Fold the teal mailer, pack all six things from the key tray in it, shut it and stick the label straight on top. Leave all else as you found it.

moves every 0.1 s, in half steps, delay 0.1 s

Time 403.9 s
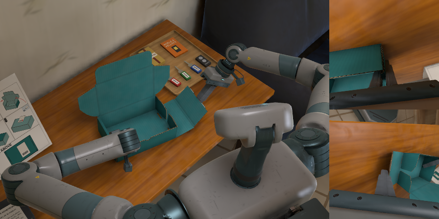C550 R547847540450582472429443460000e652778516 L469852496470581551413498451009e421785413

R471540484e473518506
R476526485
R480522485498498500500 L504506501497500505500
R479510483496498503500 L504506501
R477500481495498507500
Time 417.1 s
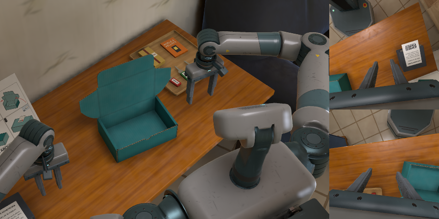C550 R550821530500600500414500449080e636754526 L434813426500600500414500449040e401754348

B501500500
B506495500
B515485501
B527475501
B536466501
B542461501
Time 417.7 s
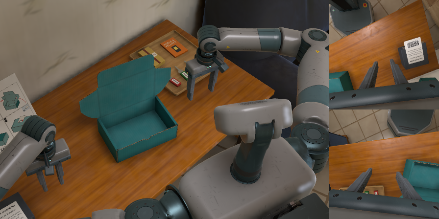C550 R552820540500600500414500449080e638754539 L436813435500600500414500449040e404754361

B545458501
B544459501
B539463501
B531471501
B522480501
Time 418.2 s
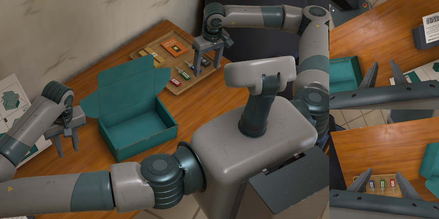C550 R559821570500600499414500449080e644754567 L443813465500600500414500449040e410754388

B511490500
hold
hold
hold
hold
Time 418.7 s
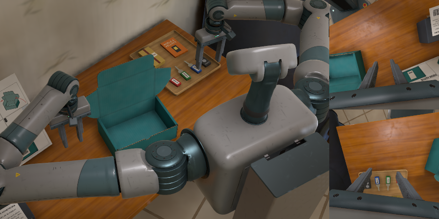C550 R560820574500600500414500449080e645754571 L444813469500600500414500449040e411754391

hold
hold
R502498498
hold
hold
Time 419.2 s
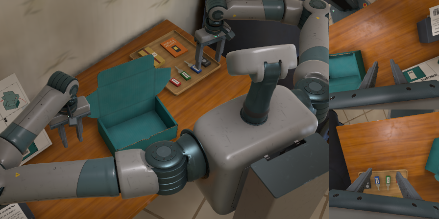C550 R560821575500600500414500449080e645754571 L444813470500600500414500449040e411754392

hold
hold
L530510530505514505460
L559520562509528509500
L583528589514540512500
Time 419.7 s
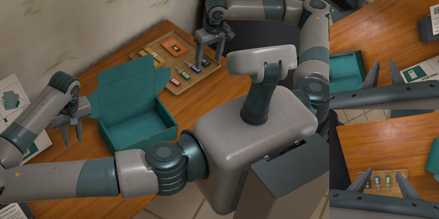C550 R560821575500600500414500449080e645754571 L447815473498600502411499454001e411756397

L591530600516544514500
L593532600516544516500
L590538595516544514500
L575562578514536512500e518546600
L556584557511528509500
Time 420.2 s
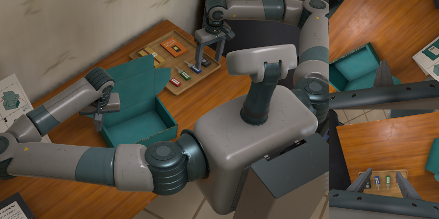C550 R560821575500600500414500449080e645754571 L465823494490599514402492483000e413764424

L533580532
L516558514
L505538503
L502530498
L502528498
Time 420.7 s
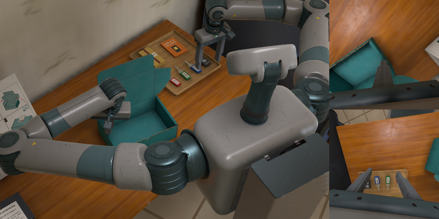C550 R560821575500600500414500449080e645754571 L469835498489598518401491489000e415771428

L500532498
L499538496
L497542496
L497546496
L497548496
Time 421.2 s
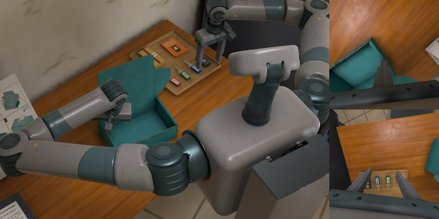C550 R560821575500600500414500449080e644754571 L469835498488598518401490489000e415772428

hold
hold
hold
R470508549505496503520 L497538496
R443516597511492507500 L499526496
R420524636514488510500 L499514496
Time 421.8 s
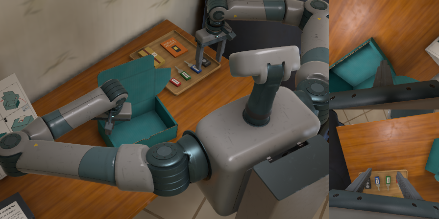C550 R558822578499600501415499448100e642755571 L469835498488598518401490489000e415772429

R413526645517488510500 L499500496
R413524647518488512500 L499486496502500498500
R415522647520488511500 L495468495
R418522649520488513500 L477438479502494498500
R421528644520488513500 L456416458497488496540
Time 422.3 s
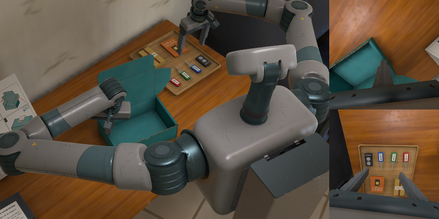C550 R540828608491599510420499441100e625759573 L468833498489598517401491489000e414769427

R429550631518490512500 L434416434493476493500
R440570609516490510500 L426430417488468488500e482442400
R462562572513494506500 L423448410484460486500e485454391
R481536537 L425458407484456484500e493458392
L429462407484454486500
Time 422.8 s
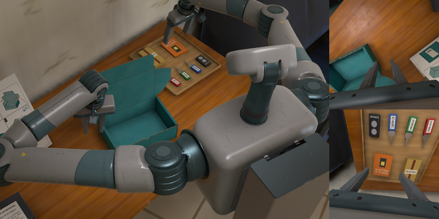C550 R528839631484597518424499435100e609765572 L455818484493599509405496470040e410758406

L433464410484456486500
L453476436488470489500
L475486465493484495500
hold
hold
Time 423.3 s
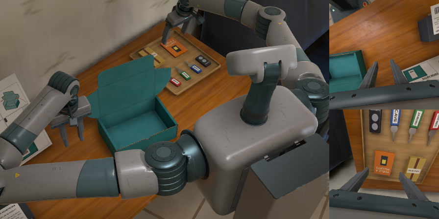C550 R527839632483597520424500435100e609765572 L444813470500600501414501449040e411754392

hold
hold
hold
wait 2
R502498498
hold
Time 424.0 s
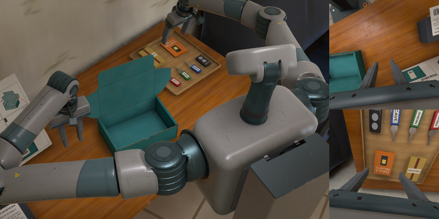C550 R527839632483597520424500435100e609765572 L444813470500600500414500449040e411754392

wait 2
R510532501500502500494
R515564504
R514576502
R510558501
R506538499
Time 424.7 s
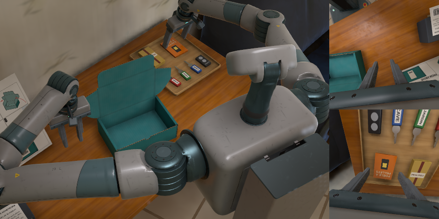C550 R528848633484597520423500436094e609770571 L444813470500600500414500449040e411754392

R504524497
R502516498
R502510500
R502506500
hold
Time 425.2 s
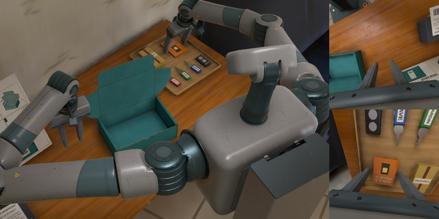C550 R529853633484597520423500436094e608772570 L444813470500600500414500449040e411754392

hold
R502498498500500500470
hold
hold
hold
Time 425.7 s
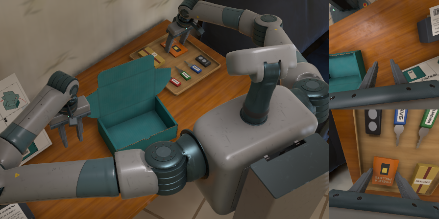C550 R529853633484597520423500436073e608772570 L444813470500600500414500449040e411754392

hold
hold
R502490498
R502478498
R502458500 L502498500
R504442499
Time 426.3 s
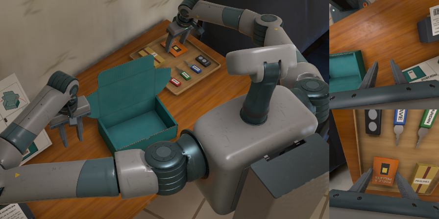C550 R529852633484597520423500436073e609771571 L444813470500600500414500449040e411754392

R504428499
R502424498
R502442498
hold
hold
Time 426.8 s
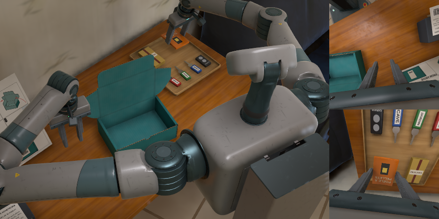C550 R529839633484597520423500436073e611765572 L444813470500600500414500449040e411754392

R502496500
hold
hold
R506456483
R509422464500502500500
R516418429
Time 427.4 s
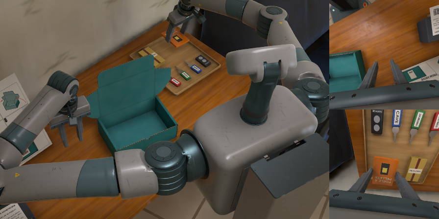C550 R529836632484597520423500436073e613762573 L444813470500600500414500449040e411754392

R524448394498504500500
R530478371498504500500
R533492360498506500500
R533498356498506500500
R532498354
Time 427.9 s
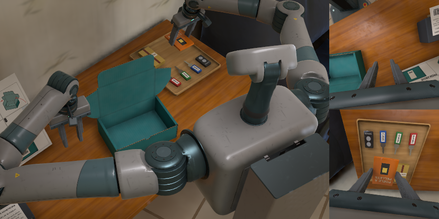C550 R534827610484596521421501439073e628759573 L444813470500600500414500449040e411754392

R532498354496506501500e540496496
R532498354e528500496
R533498356498506498500e518500498
R531500356498506498500
R531500356
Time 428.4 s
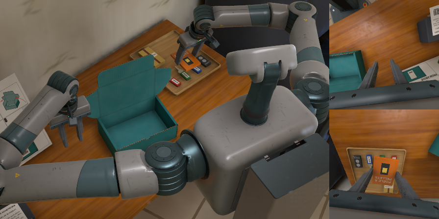C550 R540826580485596522419500442073e635759572 L444813470500600500414500449040e411754392

R531498356498506498500
R528498355
R518498356498506498500
R484500369
R444502385498504500500
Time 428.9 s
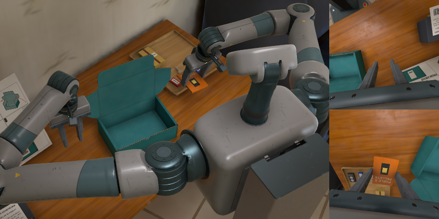C550 R545826552486596522416500445073e629761573 L444813470500600500414500449040e411754392

R408504402498504500500
R389504414e339514488
R380502420498504500500e335506478
R380500424e344508469
R380502424e349512458
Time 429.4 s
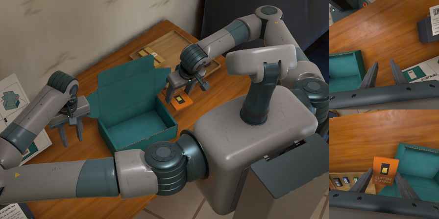C550 R525827532487597522415501448073e597764570 L444813470500600500414500449040e411754392

R385510427500502502500e362518452
R407542440e393532454
R433580457500502502500e430554459
R464614477
R486626490
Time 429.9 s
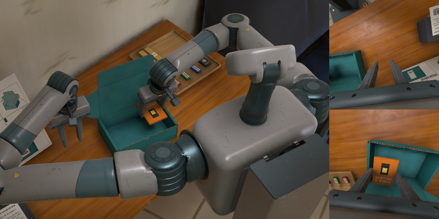C550 R504835520488597522414501449073e576772561 L444813470500600500414500449040e411754393

R499604496
R504572497
R504540499
R504522499500500502514
R504510501500500500511
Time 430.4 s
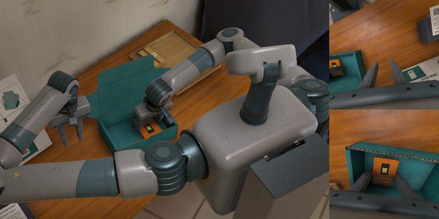C550 R503853519487597522414500449073e577781559 L444813470500600500414500449040e411754392

R504504499500500500500
hold
hold
hold
R502446500
R504394501
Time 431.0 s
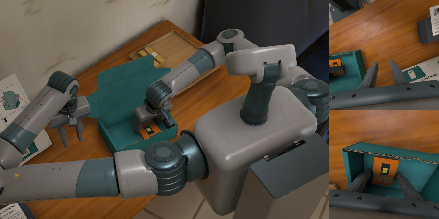C550 R503854519487597522414500449084e577781559 L444813470500600500414500449040e411754392

R509350507
R524350515
R560388540500498500500e558434538
R596434567
R623474586500496500500
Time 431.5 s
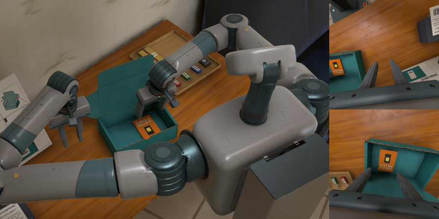C550 R508828523486597522414500448084e584765566 L444813470500600500414500449040e411754392

R634490594500496500500
R636496594500496500500
R634498594500496498500
R631498597500496498500
R617500603500494498500
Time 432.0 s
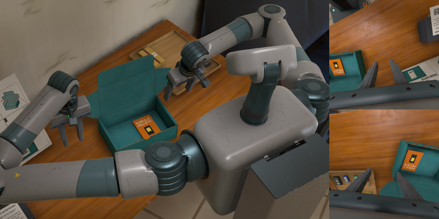C550 R535826542486597521416499446084e621762573 L444813470500600500414500449040e411754392

R563502616502492500500
R499504627502492500500
R444504633502490500500
R413504633500490498500
R403502631500490500500
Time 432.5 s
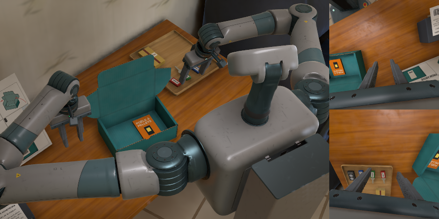C550 R540827567485597520419500441084e632760572 L444813470500600500414500449040e411754392

R399502629502490502500
R399500627502490502500
R399502627504490501500
R397502627502490502500
R400510625502490502500
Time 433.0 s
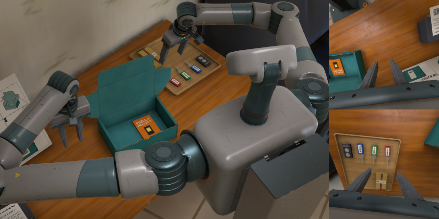C550 R520828594484597518424500435084e613760573 L444813470500600500414500449040e411754392

R416540605502492502500
R436570580504494501500
R462568546
hold
hold
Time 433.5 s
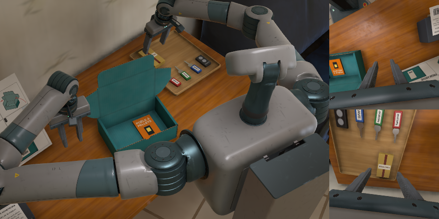C550 R505838613483597518427500431084e596765570 L444813470500600500414500449040e411754392

hold
hold
hold
hold
R500526500500500502494
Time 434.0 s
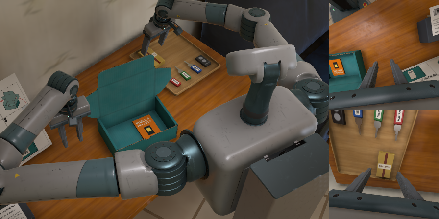C550 R504839613483597519427500431084e596765569 L444813470500600500414500449040e411754392

R500550502
R502564502
R502560500
R502548500
R502538498
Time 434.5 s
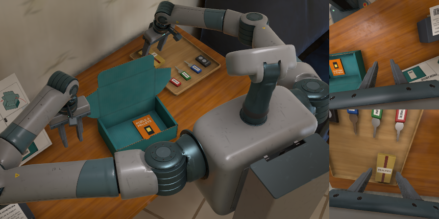C550 R504849613482597519427500431078e594771568 L444813470500600500414500449040e411754392

R502526498
R502516498
hold
hold
hold
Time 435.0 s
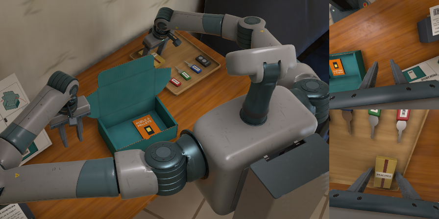C550 R504854613482597519427500431078e594773567 L444813470500600500414500449040e411754392

R502498500500500500470
hold
hold
hold
hold
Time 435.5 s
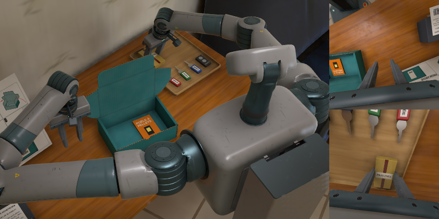C550 R504854613482597519427500431057e594773567 L444813470500600500414500449040e411754392

hold
R504488497
R504476497
R504458499
R504442499
R502428500
R502424500
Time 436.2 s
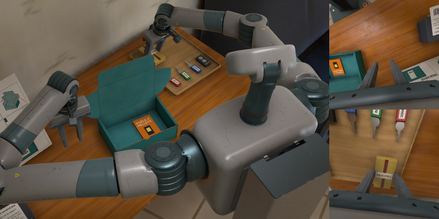C550 R504846613482597519427500431057e595769569 L444813470500600500414500449040e411754392

R502442498
R504466499
hold
hold
hold
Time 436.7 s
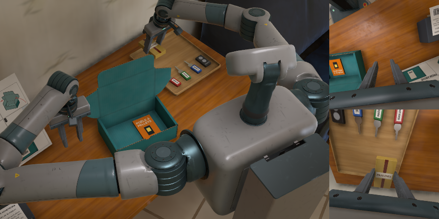C550 R504839613482597519427500431057e596765569 L444813470500600500414500449040e411754392

R510456484
R522420467500502500500
R543418433500504500500
R563448402498506500500
R579480382498508500500
R583494373498508500500
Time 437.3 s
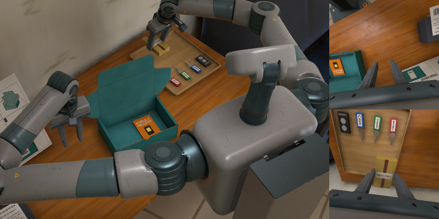C550 R511827602482596520426500433057e609759573 L444813470500600500414500449040e411754392

R583498371498508498500
R583498369496508499500
R583498369496508499500
R585500369498510498500
R585500369498510498500
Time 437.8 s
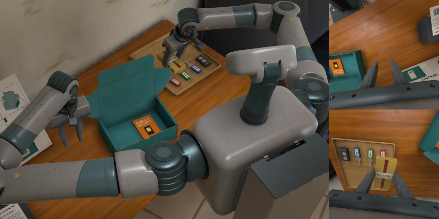C550 R527827576483596521422500438057e625760573 L444813470500600500414500449040e411754392

R583498369498508498500
R583498369498508498500
R575498370498508498500
R539500373498508498500e466508501
R493500380498508498500
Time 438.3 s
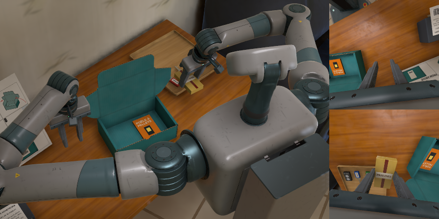C550 R543826550484596522418500443057e630762572 L444813470500600500414500449040e411754392

R439502395
R399502411498504498500
R376502422
R371500429500504500500
R369498429
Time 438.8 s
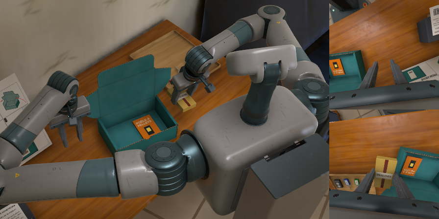C550 R528827531487597521416500446057e598764570 L444813470500600500414500449040e411754392

R369498431
R369498431501502504500
R369498431
R369500431501504504500
R374506433
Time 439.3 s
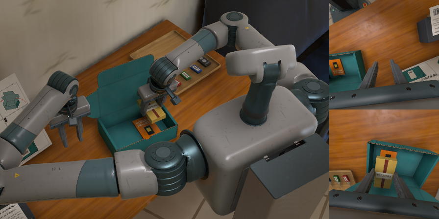C550 R501827516487597522415500448057e568765558 L444813470500600500414500449040e411754392

R395538444
R422576458
R456614476
R481628491e494582471
R498608498500500502500
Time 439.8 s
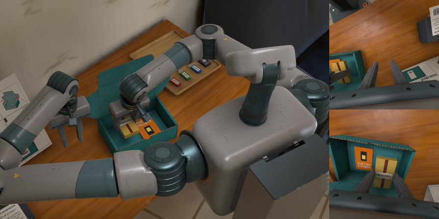C550 R482840507487597522414500449057e555774547 L444813470500600500414500449040e411754393

R504574499
R504542499
R504522499500500500514
R502512502500500500511
hold
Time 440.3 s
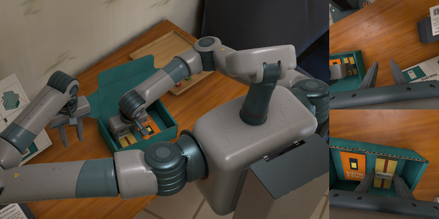C550 R482853506487597522414500449071e556780546 L444813470500600500414500449040e411754393

hold
hold
hold
hold
R504448497
R504396499
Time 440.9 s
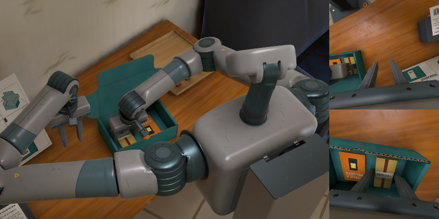C550 R482853507487597522414500449068e556780546 L444813470500600500414500449040e411754393

R508354503
R520352511e506420527
R553388533500498500500
R589430558500498500481
R618470581500496498500
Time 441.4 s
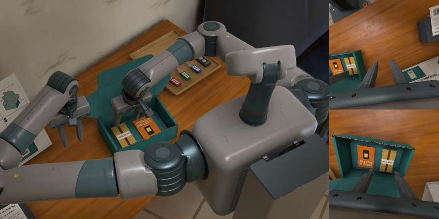C550 R488828511486596522414499448050e560766554 L444813470500600500414500449040e411754393

R629488589
R632496591500496498500
R631500589500496498500
R633500588500496498500
R633500588500496500500
